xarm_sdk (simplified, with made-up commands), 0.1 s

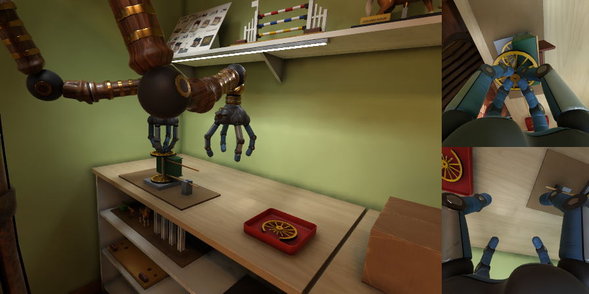R 555 -388 996, 0 0 -100, 75 66 0, 131, tips 0 -75 179, 76 1 179, 0 76 179, -75 0 179. L 581 -58 963, 0 1 -100, 98 22 0, 16, tips 0 17 179, 18 0 179, -1 -18 179, -18 0 178. Base. Camera -271 -699 1185, 90 38 -19, 40 -92 5
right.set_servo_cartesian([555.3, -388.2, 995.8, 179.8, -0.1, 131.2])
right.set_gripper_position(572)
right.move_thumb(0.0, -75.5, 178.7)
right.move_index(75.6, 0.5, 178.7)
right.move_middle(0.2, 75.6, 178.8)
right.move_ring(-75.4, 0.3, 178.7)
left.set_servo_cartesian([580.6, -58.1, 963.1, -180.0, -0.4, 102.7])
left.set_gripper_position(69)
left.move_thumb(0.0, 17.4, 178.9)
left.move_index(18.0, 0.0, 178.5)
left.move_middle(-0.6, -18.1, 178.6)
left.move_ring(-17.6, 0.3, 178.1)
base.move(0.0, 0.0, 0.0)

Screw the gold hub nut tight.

right.set_servo_cartesian([555.2, -388.1, 995.9, 179.8, -0.1, 131.2])
right.set_gripper_position(575)
right.move_thumb(0.0, -75.7, 178.7)
right.move_index(75.9, 0.5, 178.7)
right.move_middle(0.2, 76.5, 178.6)
right.move_ring(-75.3, 0.4, 178.7)
left.set_servo_cartesian([580.5, -58.4, 963.3, -180.0, 0.1, 90.7])
left.set_gripper_position(11)
left.move_thumb(0.0, 18.4, 178.9)
left.move_index(19.0, 0.0, 178.5)
left.move_middle(-0.6, -19.1, 178.6)
left.move_ring(-17.6, -0.7, 178.1)
